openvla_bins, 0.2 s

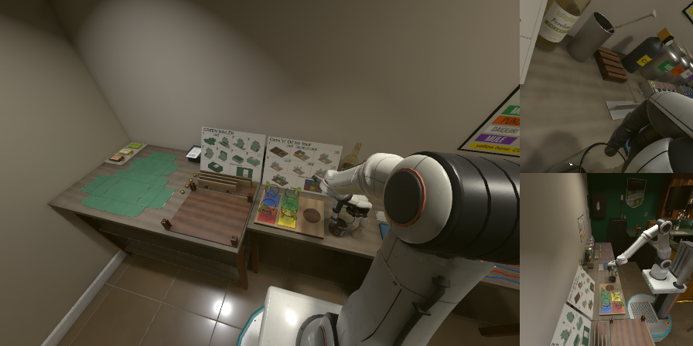R 387 196 794, 8 82 57, 90 -30 31, 57, tips 21 12 177, 21 117 178, 9 62 106, -14 57 94, -30 56 84. Base. Camera 817, 0 -72 -69

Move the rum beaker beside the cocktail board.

128 128 128 128 128 128 74 129 147 127 130 114 126 128 127 124 128 128 125 128 128 125 128 128 128
